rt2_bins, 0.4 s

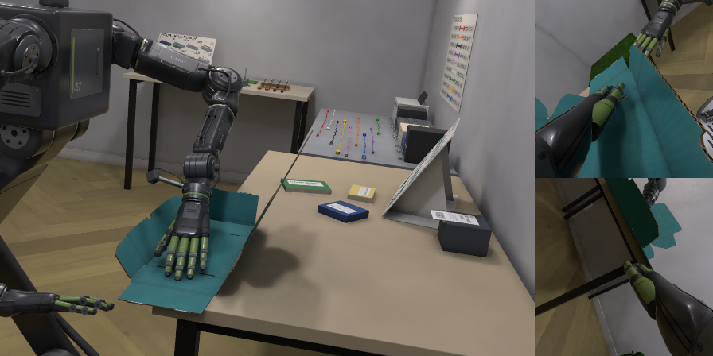R 219 -338 668, 58 -8 -81, 67 61 42, 29, tips 56 104 74, 27 143 96, 4 153 101, -18 144 97, -39 120 89. L 361 -83 747, 1 -2 -100, -13 99 -2, 30, tips 56 -104 74, 27 -142 98, 4 -155 100, -18 -144 99, -39 -120 88. Base. Camera 681 -1288 1293, -12 96 -26, 98 15 11

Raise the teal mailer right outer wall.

0 167 128 143 129 128 140 178 128 128 128 128 128 128 128 128 128 128 128 128 128 128 128 128 128 128 128 128 128 215 128 128 128 128 128 128 128 129 129 128 128 128 128 128 128 128 128 128
